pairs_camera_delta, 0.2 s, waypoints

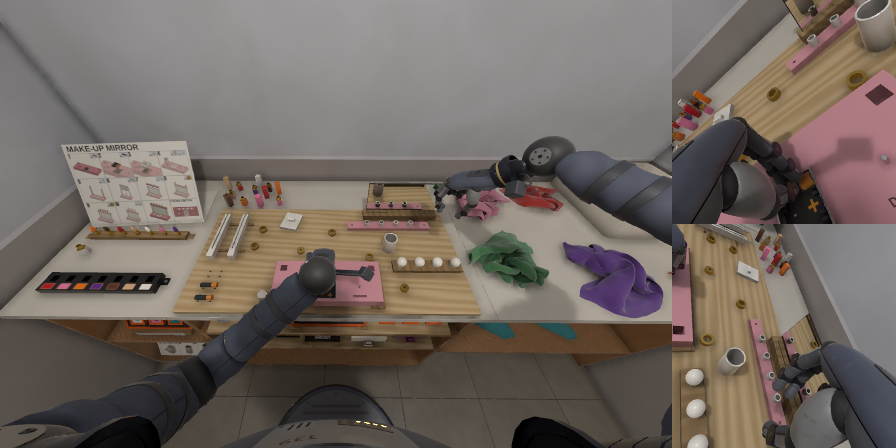R 306 -37 602, 0 67 74, -77 -48 43, 31, tips 16 23 125, 24 69 126, 6 70 125, -10 40 66, -21 39 60. L -25 150 656, -2 66 75, -1 75 -66, 0, tips 15 -40 124, 24 -50 125, 6 -53 125, -10 -40 64, -21 -39 58. Base. Head 0 48. Camera 1455, 0 -67 -74

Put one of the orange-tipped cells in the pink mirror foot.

R: position x=+0 y=-1 z=+1 rotation rx=-0.1 ry=+0.0 rz=+0.0 thumb thumb_x=+0 thumb_y=-1 thumb_z=+0 index index_x=+0 index_y=+0 index_z=+0 middle middle_x=+0 middle_y=+0 middle_z=+0 ring ring_x=+0 ring_y=+0 ring_z=-1 little little_x=+0 little_y=+0 little_z=+0 | L: position x=-1 y=+1 z=-1 rotation rx=-0.6 ry=-0.1 rz=+0.2 thumb thumb_x=+1 thumb_y=+3 thumb_z=+0 index index_x=+1 index_y=-6 index_z=+1 middle middle_x=+0 middle_y=-5 middle_z=+0 ring ring_x=+0 ring_y=+0 ring_z=+0 little little_x=+0 little_y=+0 little_z=+1 | base forward=+0 left=+0 turn_left=+0.0
